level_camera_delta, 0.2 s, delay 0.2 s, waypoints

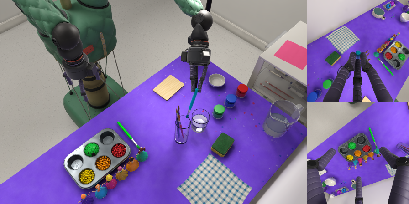R -264 769 604, 0 100 0, 73 0 68, 102. L 138 779 598, -9 63 -78, -83 -48 -29, 13. Camera 1860, -2 82 57, 100 2 0

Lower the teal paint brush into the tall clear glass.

R500500500500500500500 L492576496501498503487
